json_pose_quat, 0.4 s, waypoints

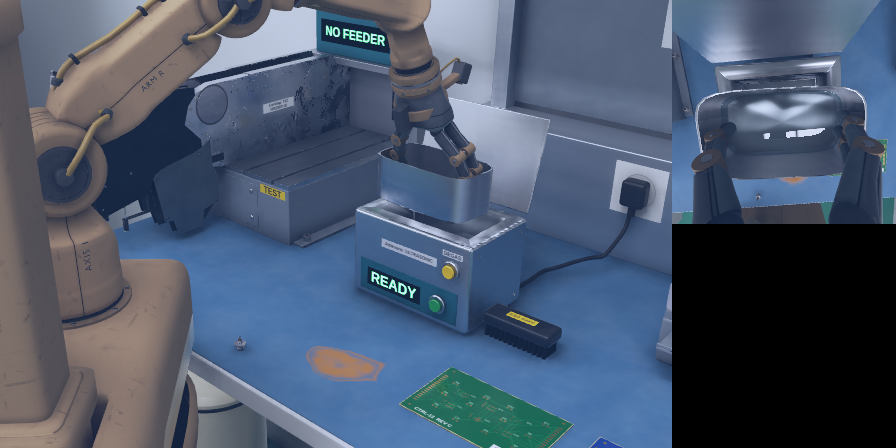R 301 -405 1071, 21 -25 -94, -73 -68 1, 101, tips 0 -57 122, 10 58 123, -10 58 123. Camera -677 -239 1436, 91 -4 -41, -4 -100 0
{"arm": {"position": [0.301, -0.405, 1.071], "rotation": [0.073, 0.904, -0.394, 0.151], "gripper": 0.101, "thumb": [0.000, -0.057, 0.122], "index": [0.010, 0.058, 0.123], "middle": [-0.010, 0.058, 0.123]}}

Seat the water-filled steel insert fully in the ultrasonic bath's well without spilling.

{"arm": {"position": [0.319, -0.420, 1.064], "rotation": [0.070, 0.909, -0.380, 0.158], "gripper": 0.106, "thumb": [0.000, -0.083, 0.107], "index": [0.010, 0.083, 0.110], "middle": [-0.010, 0.083, 0.110]}}
